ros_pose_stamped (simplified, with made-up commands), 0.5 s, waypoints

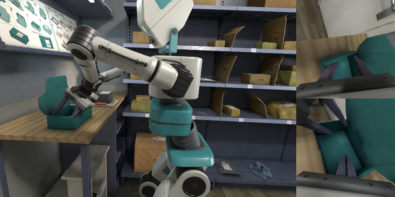R 574 -94 20, 39 43 -81, 85 -51 14, 4. L 581 33 50, 65 7 -76, 76 -7 64, 66. Base. Camera 119 782 339, 4 -98 -21, -100 -4 4
right_pose: {position: {x: 0.5736, y: -0.0938, z: 0.0201}, orientation: {x: -0.818, y: -0.487, z: -0.292, w: 0.088}}
right_gripper: {position: 0.0042}
left_pose: {position: {x: 0.5814, y: 0.0333, z: 0.0501}, orientation: {x: 0.680, y: 0.646, z: 0.274, w: 0.211}}
left_gripper: {position: 0.0658}
base: {forward: 0.0000, left: 0.0000, turn_left: 0.000}

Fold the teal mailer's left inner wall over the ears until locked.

right_pose: {position: {x: 0.5727, y: -0.1094, z: -0.0014}, orientation: {x: -0.824, y: -0.489, z: -0.275, w: 0.077}}
right_gripper: {position: 0.0068}
left_pose: {position: {x: 0.5845, y: 0.0546, z: 0.0570}, orientation: {x: 0.656, y: 0.668, z: 0.292, w: 0.195}}
left_gripper: {position: 0.0659}
base: {forward: -0.0001, left: 0.0000, turn_left: 0.000}
